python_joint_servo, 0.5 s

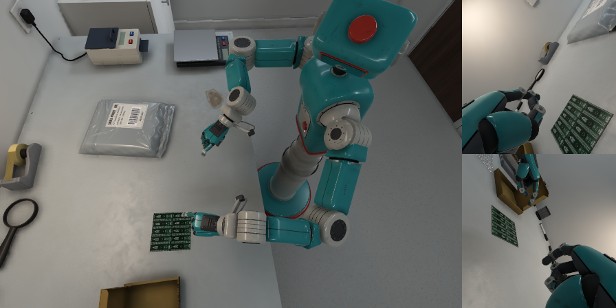R joints 96 15 -85 104 -140 61 -125, 399 101 112, 32 15 -94, 67 66 33, 34, tips 10 0 73, 10 61 74, 4 29 49, -6 27 44, -14 26 40. L joints 39 59 -6 93 70 -58 -9, 444 296 98, 34 -10 -94, -90 25 -35, 0, tips 22 -51 62, 19 -72 80, 4 -27 42, -7 -25 39, -15 -25 36. Torso joints 215. Camera 399 421 687, -9 -47 -88, -99 11 4
right.servo_j([1.670, 0.258, -1.485, 1.814, -2.452, 1.066, -2.189])
right.gripper.move(0.034)
right.move_thumb(0.010, 0.000, 0.073)
right.move_index(0.010, 0.061, 0.074)
right.move_middle(0.004, 0.029, 0.049)
right.move_ring(-0.006, 0.027, 0.044)
right.move_little(-0.014, 0.026, 0.040)
left.servo_j([0.674, 1.029, -0.109, 1.630, 1.228, -1.019, -0.155])
left.gripper.move(0.000)
left.move_thumb(0.022, -0.051, 0.062)
left.move_index(0.019, -0.072, 0.080)
left.move_middle(0.004, -0.027, 0.042)
left.move_ring(-0.007, -0.025, 0.039)
left.move_little(-0.015, -0.025, 0.036)
torso.move(0.215)

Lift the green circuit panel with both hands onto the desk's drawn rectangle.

finish()
